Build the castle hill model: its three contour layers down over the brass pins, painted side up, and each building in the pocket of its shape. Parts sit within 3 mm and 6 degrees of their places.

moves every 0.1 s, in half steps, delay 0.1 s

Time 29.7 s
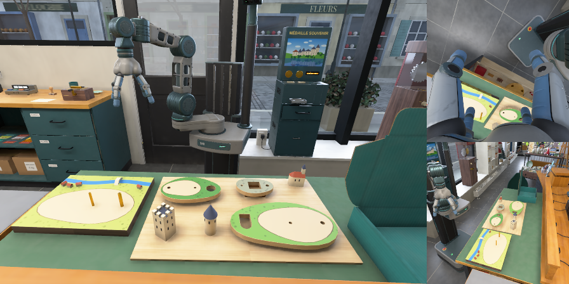C525 R419556473500600500595500470161t500407658i593500658m500593658r407500658e468507524

hold
R500494500
R500480500e500482500
R500464500e500464500
R500454500e500454500
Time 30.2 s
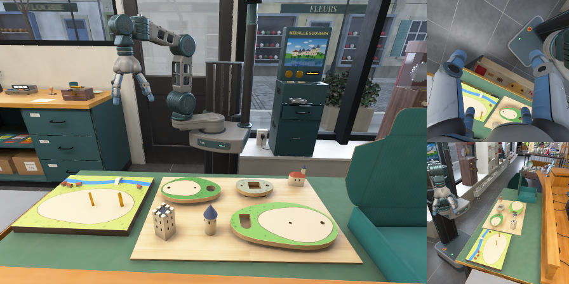C525 R419553473500600500595500469161t500407658i593500658m500593658r407500658e468505524

R500456500e500456500
R500466500e501458502
R500482500e501474502
hold
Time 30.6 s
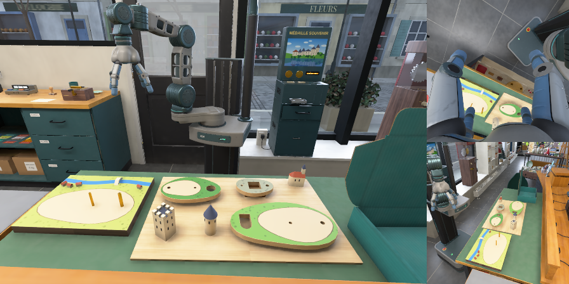C525 R419544473500600500595500469161t500407658i593500658m500593658r407500658e468495524

hold
hold
hold
hold
B507500500
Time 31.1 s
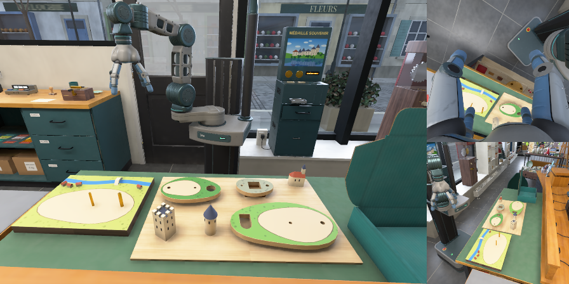C525 R419544473500600500595500469161t500407658i593500658m500593658r407500658e468495524

B520500500
B535500499
B546500499
B552500499
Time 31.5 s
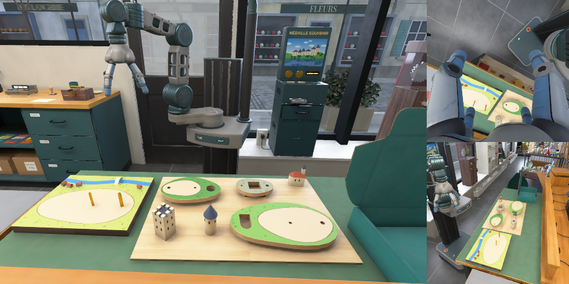C525 R415544460500600500595500469161t500407658i593500658m500593658r407500658e464495511

B552500499
B546500499
B536500500
B521500500
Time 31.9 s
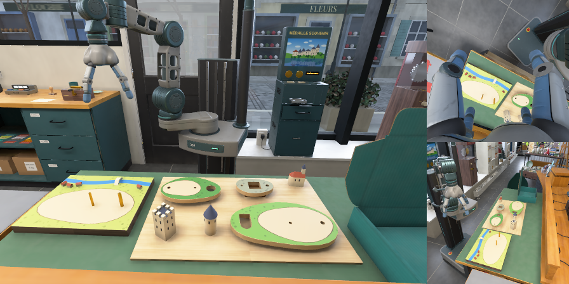C525 R409545441500600500595500469161t500407658i593500658m500593658r407500658e457495492

hold
hold
hold
hold
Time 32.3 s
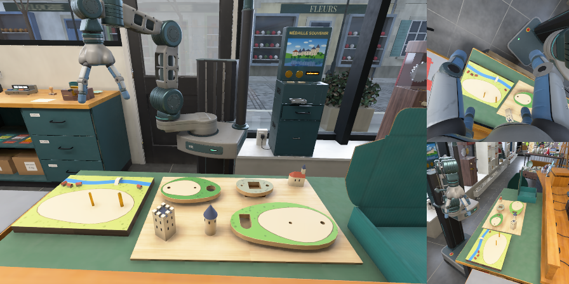C525 R408544440500600500595500469161t500407658i593500658m500593658r407500658e457495490

hold
hold
hold
hold
R519508481
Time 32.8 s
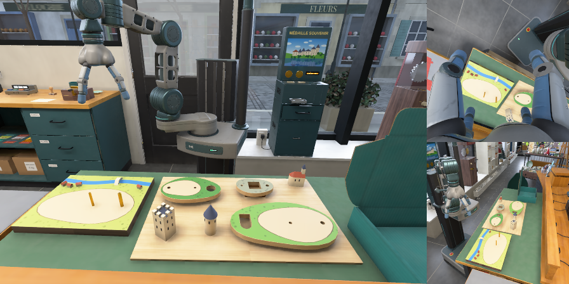C525 R408544440500600500595500469161t500407658i593500658m500593658r407500658e457495491

R540516462500502500500
R564524439500506500500
R579530426500512500500
R587534419500520500500
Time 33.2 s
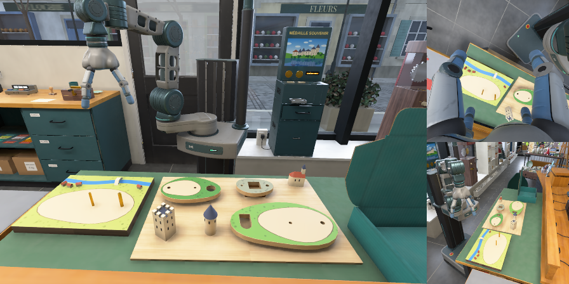C525 R416548433500600500594500467161t500407658i593500658m500593658r407500658e459495489

R592534420500526500500
R598532426500530500500
R602530431500532500500
R606530438499534498500
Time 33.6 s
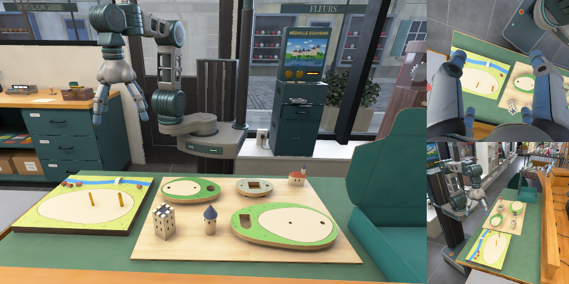C525 R438556414500600501585501448161t500407658i593500658m500593658r407500658e463495480

R608534446497534499500
R610534451497532499500
R611534453499532498500
R610534451499532498500
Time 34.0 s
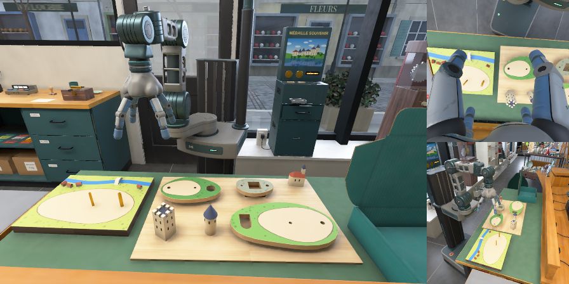C525 R458562404499600500572501430161t500407658i593500658m500593658r407500658e468495475

R611534453499532498500
R613532454497534499500
R613534454497534499500
R613534453499532498500
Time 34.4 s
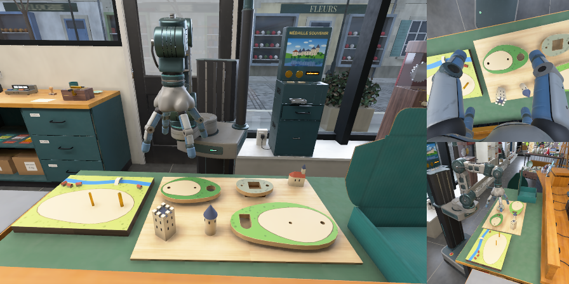C525 R485570392499600500550500413161t500407658i593500658m500593658r407500658e478495462

R610534451499532498500
R612534451499532498500
R613534453497534499500
R613534453497534499500
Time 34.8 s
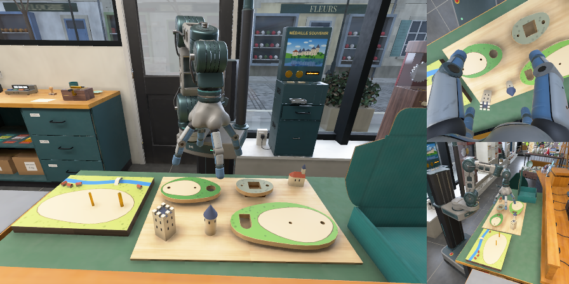C525 R506577384499600501530501405161t500407658i593500658m500593658r407500658e487495451

R613534453499532498500
R613534453499530498500
R610534451497528499500
R608534452497520499500
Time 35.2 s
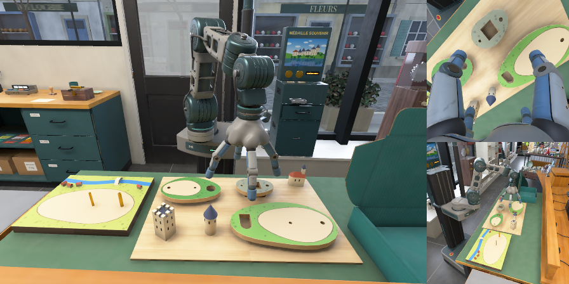C525 R530584374499600501506501400161t500407658i593500658m500593658r407500658e502498436

R603532456497514499500
R585526464
R558518472
R529508484
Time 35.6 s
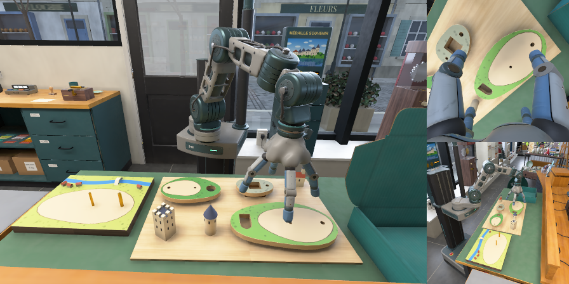C525 R551591365499600501494501400161t500407658i593500658m500593658r407500658e518506425

hold
R499500498499500498500
hold
hold
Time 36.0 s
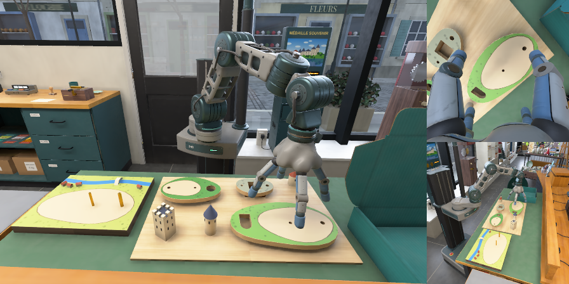C525 R555592363500600500495500400161t500407658i593500658m500593658r407500658e520508423

hold
R498498501
Ri502500499r498500499
Ri510500495r490500495
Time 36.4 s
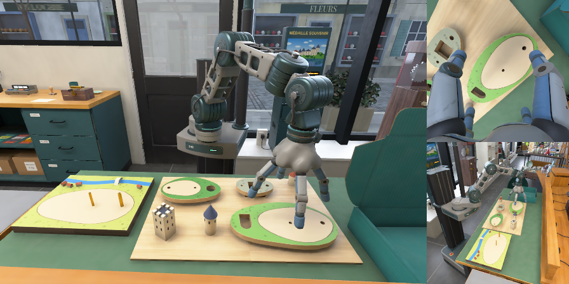C525 R555592363500600500494500400161t500407658i593500657m500593658r407500657e520507423

Ri519500490r481500490
Ri519500490r481500490
Ri520500487r480500487
Ri514500490r486500490
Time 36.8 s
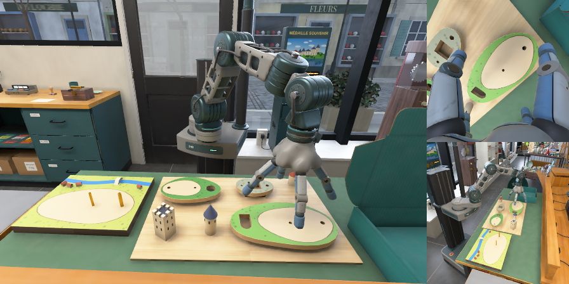C525 R555592363500600500494500400161t500407658i611500649m500593658r389500649e520507423

hold
Ri506500495r494500495
hold
R504510499
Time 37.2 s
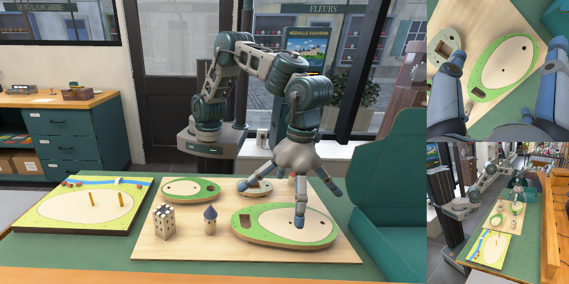C525 R555592363500600500494500400161t500407658i622500640m500593658r378500640e520507423

R512528498
R523550499
R529570499
R527576500
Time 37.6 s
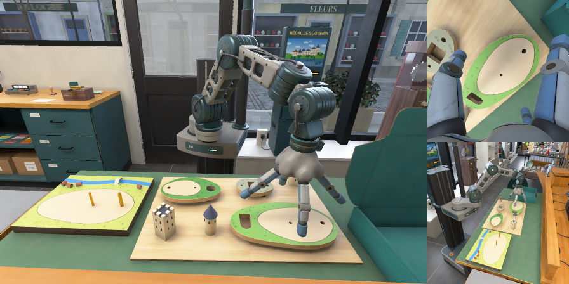C525 R559602363500600500494500400161t500407658i624500639m500593658r376500639e524511420

R517570501
R509554501
R503536501
R500520500
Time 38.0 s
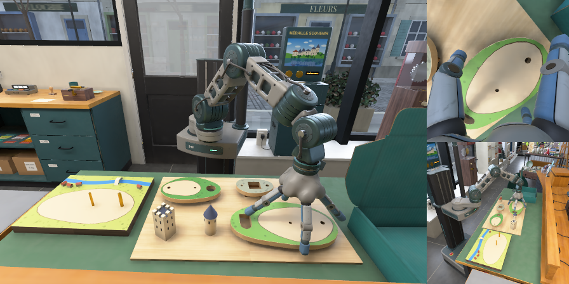C525 R562613363499600501494500400161t500407658i624500639m500593658r376500639e527515417

R500508500
hold
hold
Rt500512500m500488500
hold
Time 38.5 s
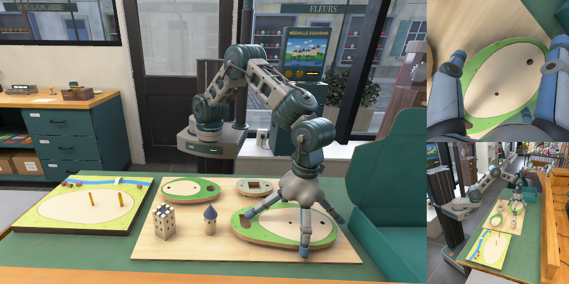C525 R562615363500600500494500400161t500407658i624500639m500593658r376500639e528516416

Rt500511500m500489500
Rt500503501m500494502
Rt500514504i498500502m500476506r502500502
Rt500526505i494500505m500457506r506500505
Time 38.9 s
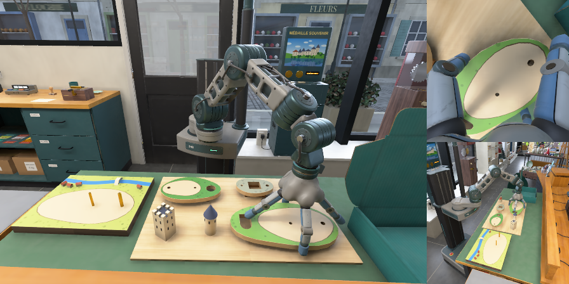C525 R562615363500600500494500400154t500414657i624500639m500587657r376500639e528516416

Rt500530504i493500506m500452503r507500506
Rt500532503i493500506m500450501r507500506
Ri493500505r507500505
Ri493500505r507500505
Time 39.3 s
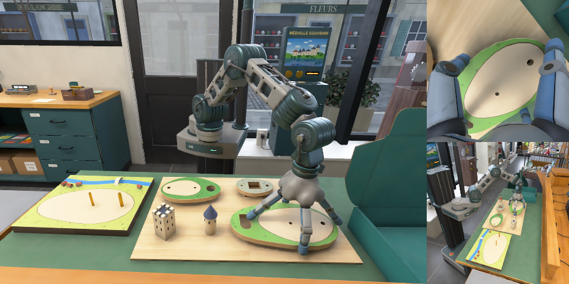C525 R562615363500600500494500400151t500416658i617500644m500585658r383500644e528516416

Ri493500505m500451501r507500505
R500494500
R500482500
R500466500i493500505r507500505
R498456501
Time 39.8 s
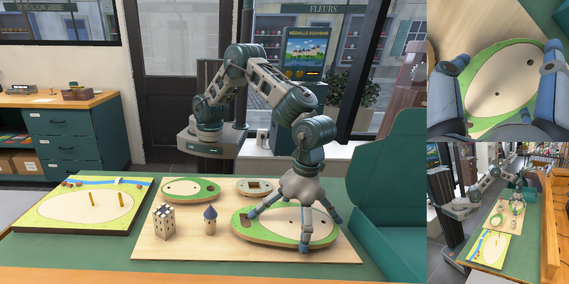C525 R562613363500600500495500400150t500416658i617500644m500585658r384500645e528515417

R498462501
hold
R500494500
hold
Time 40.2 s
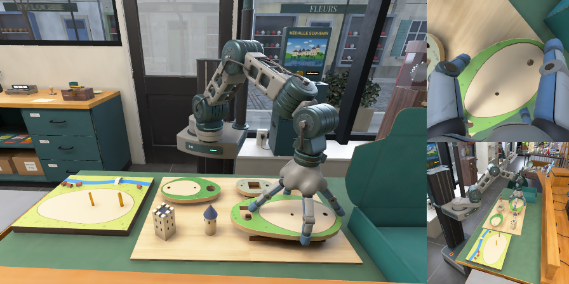C525 R562607363500600500495500400150t500416658i617500644m500585658r385500646e526513419

hold
R498470501
R492438501
R470410504
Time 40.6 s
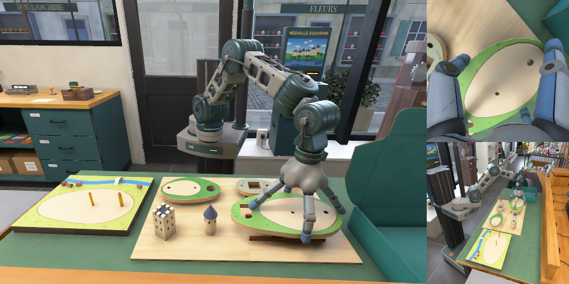C525 R561601363500600500495500400150t500416658i617500644m500585658r385500646e525511420

R441404507
R407426512r507500505
R382458513
R370484515
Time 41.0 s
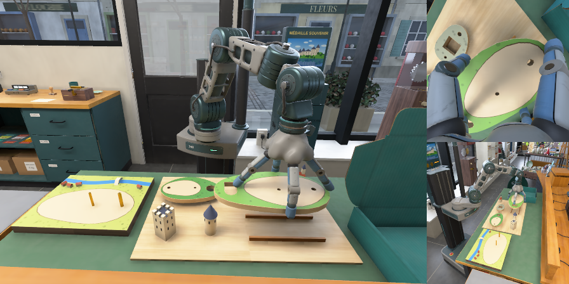C525 R544586365500600500495500400150t500416658i617500644m500585658r385500646e512503428

R368498516
R369502518501502502500e421482528
R369504518e425486527
R368504516e433490526
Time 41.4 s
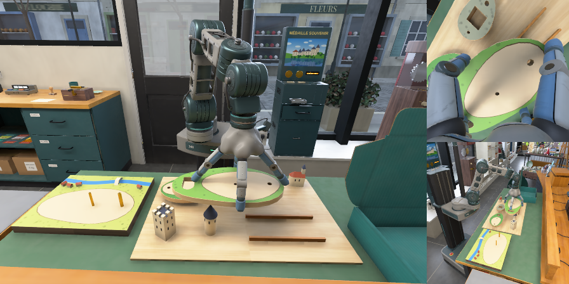C525 R516587368500600499494499400150t500416658i617500644m500585658r385500646e495499434

R368504516e439492524
R368504516e442494523
R368504516500502500500
R370504515
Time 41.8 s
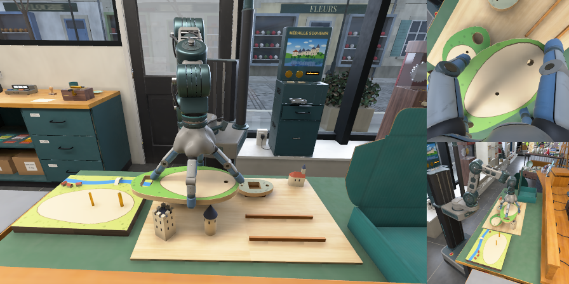C525 R491588371500600500494500400150t500416658i617500644m500585658r385500646e486497438

R370502515
R369504518
R369504518
R370504515501502502500
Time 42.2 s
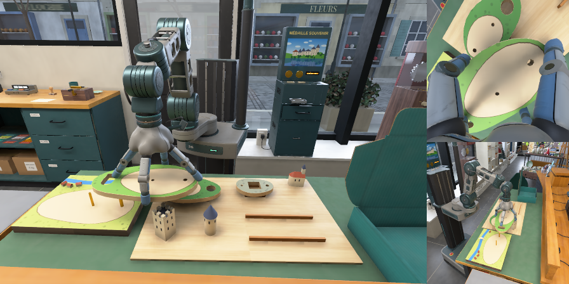C525 R463589375501600500494500400150t500416658i617500644m500585658r385500646e474497441

R370504515
R370504515
R370508515
R378518515
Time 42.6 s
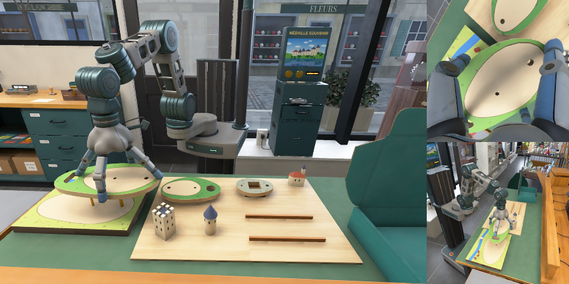C525 R436590378501600500493500400150t500416658i617500644m500585658r385500646e462499441

R393530514
R431536508
R470534504
R494520500
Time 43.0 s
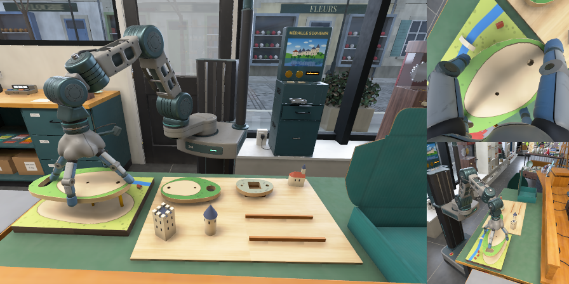C525 R416597381501600500493500400150t500416658i617500644m500585658r385500646e450503438

R500506500
hold
hold
hold
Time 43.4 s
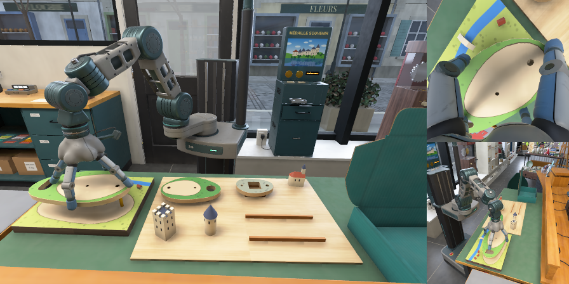C525 R416599381500600500493500400150t500416658i617500644m500585658r385500646e449504437

hold
R500502500
R502508499
R503512501
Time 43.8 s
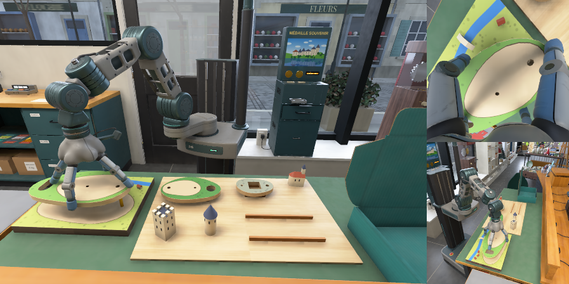C525 R416600380500600500493500400150t500416658i617500644m500585658r385500646e449504437

R503514501
R500520500
R500528500
R500532500
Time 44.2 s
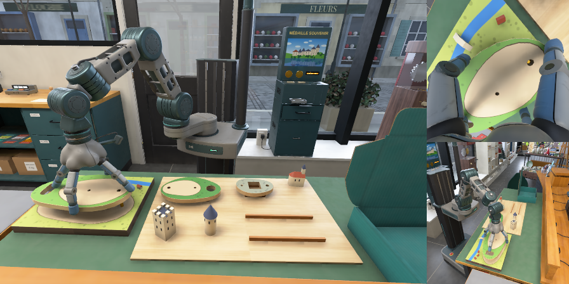C525 R416604380500600500493500400150t500416658i617500644m500585658r385500646e448504436

R500532500
R500530500
R501530502
R500522500
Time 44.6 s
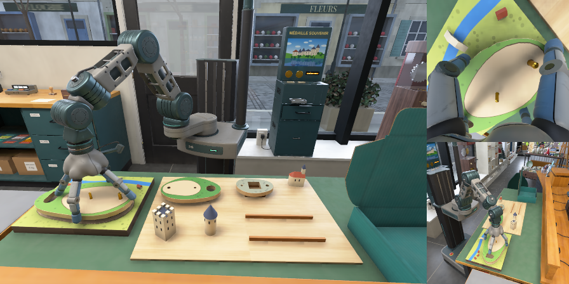C525 R416612380500600500493500400150t500416658i617500644m500585658r385500646e446507433

R500514500
hold
hold
hold
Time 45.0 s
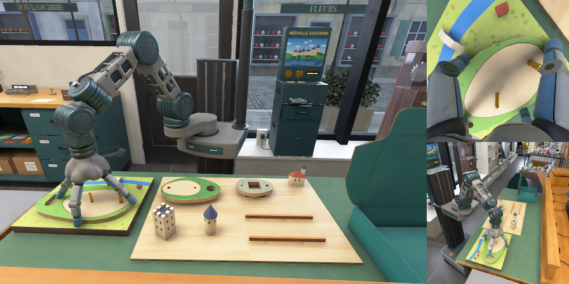C525 R416614380499600500493500400151t500416658i617500644m500585658r385500646e446507432

Rt500516503i497500503m500476504r504500503
Rt500499500i501500500m500499500r501500500
R500498500t500498500m500502500r501500500
Rt500496500i499500500m500504500r501500500
Ri498500501m500503501r499500500
Ri499500500r498500499
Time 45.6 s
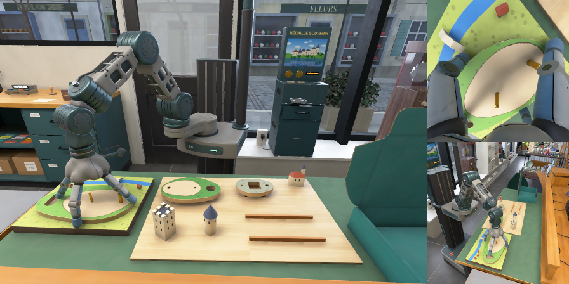C525 R416614380499600500493500400158t500412658i617500644m500589658r385500645e446507432

Rt500499500m500500501
Rm500499500r502500502
R501496502
R503472501
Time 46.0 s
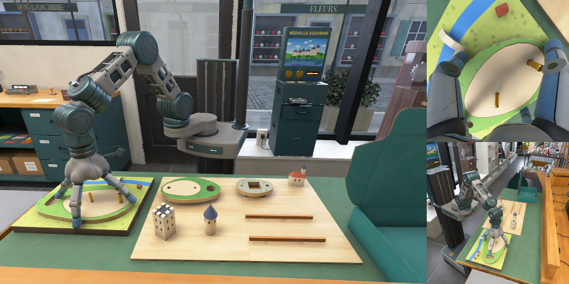C525 R416614380500600500493500400160t500411658i617500644m500590659r383500644e446507432

R509444503
R537422509500494500500t500499500i502500499m500501500r497500498
R569416519500484500500t500498500i504500497m500501499r495500496
R601436526502466499500i505500496m500502499r495500495
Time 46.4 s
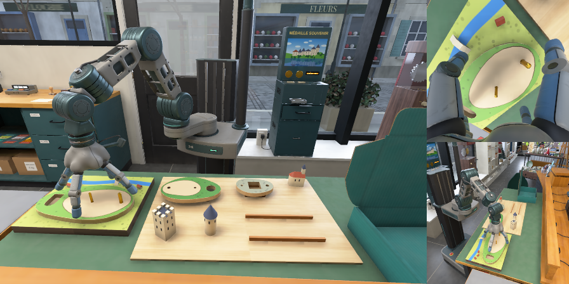C525 R419603381500600500494500400160t500411658i617500644m500589658r385500646e450503437

R617464531502452499500i505500496r495500495
R626484532502446499500i504500497r495500495
R629492535502444499500
R629494535502442499500i501500499
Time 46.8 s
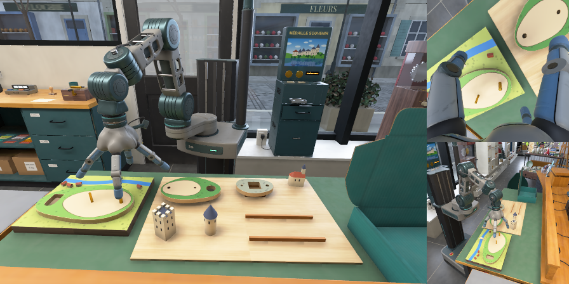C525 R446594388499600499529500404161t500409658i623500639m500591658r378500640e466496452

R629496534501444497500
R629496534501446497500
R623496534502452499500
R597496527502468499500r499500500
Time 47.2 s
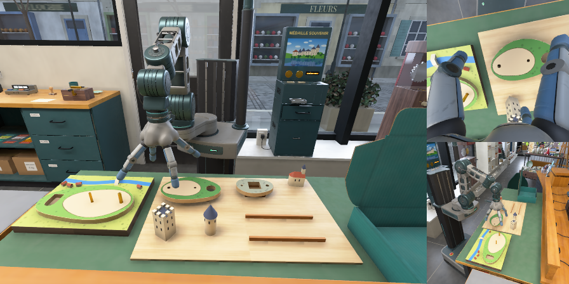C525 R473593395499600499565500424161t500409658i624500638m500591657r377500638e474495461

R569498519501486497500
R537500509501496497500
hold
hold
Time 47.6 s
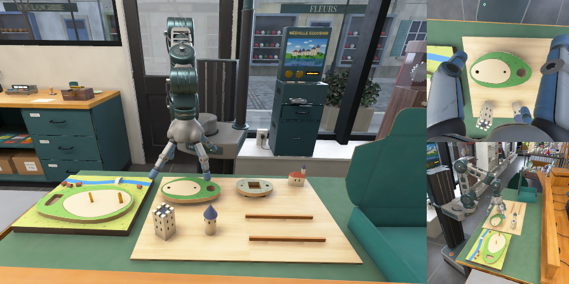C525 R486592399500600500572500431161t500409658i624500638m500591657r376500638e476495463

R498500501
hold
Ri496500504r504500504
Rt500499500i487500511m500501500r514500511
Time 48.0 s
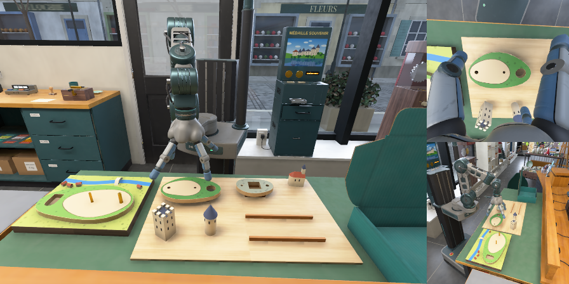C525 R486592399500600500572500431161t500409658i623500639m500591657r376500639e475495463

Rt500498500i476500516m500502500r524500516
Ri474500516m500502500r526500516
Ri480500510r520500510
Rr511500505
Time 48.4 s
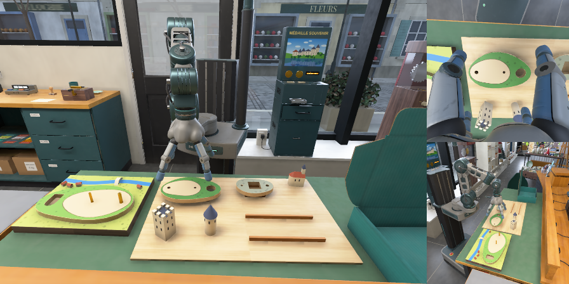C525 R486592399500600500572500431161t500407658i598500656m500593657r402500656e475495463

hold
hold
R500520500t500503500i496500500m500497500r504500500
R500542500t500506502i490500503m500490503r510500503
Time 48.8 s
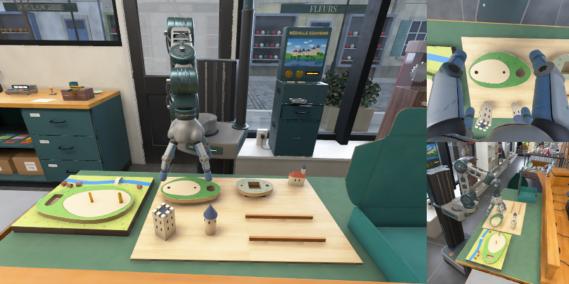C525 R486594399500600500572500431161t500407658i593500657m500593657r407500657e476495462

R500564500t500503500i497500500m500497500r503500500
R500576500t500507502i488500503m500488503r512500503
R501572502t500498499i502500499m500502499r498500499
R501560502t500504501i492500502m500492502r508500502
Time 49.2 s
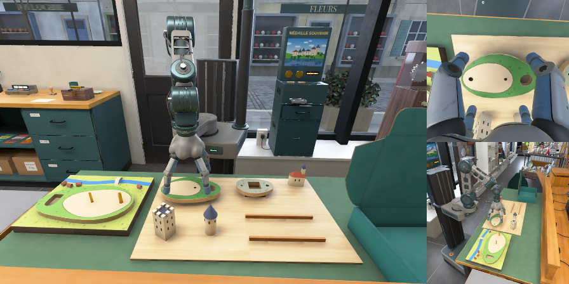C525 R486607399500600500572500431153t500413659i584500659m500585659r415500659e477495455

R500542500t500501498i501500498m500501498r500500498
R498526501t500509498i492500498m500493498r508500498
R498512501t500508498i504500498m500494498r495500498
R500504500500500500500t500503502i493500502m500494502r506500502
